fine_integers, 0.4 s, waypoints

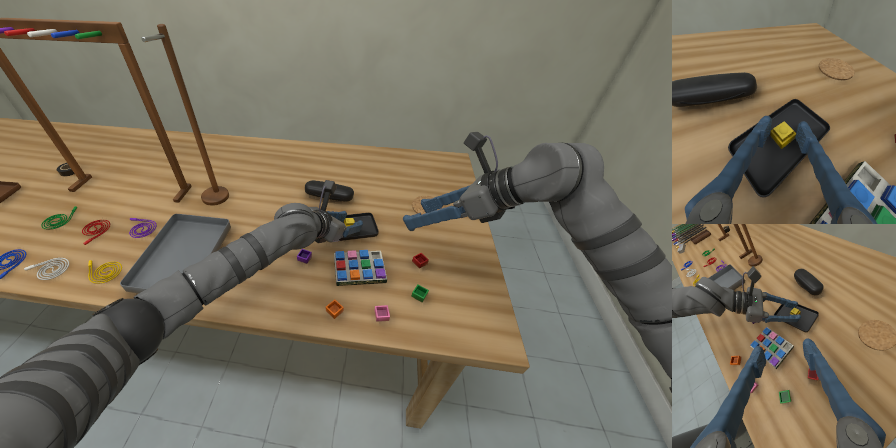R 584 -172 197, 41 59 -70, 77 -63 -7, 60. L 734 -32 30, 66 -48 -57, -62 -78 -6, 40. Camera 102 1 631, 72 1 -69, 1 -100 0
58392,-17175,19676,-23443,-10698,-9413,5963,73432,-3180,2982,24185,-8955,12990,3962

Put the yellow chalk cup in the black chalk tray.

58404,-17170,19643,-23441,-10696,-9412,5963,73423,-3195,2888,24221,-8925,12900,4976
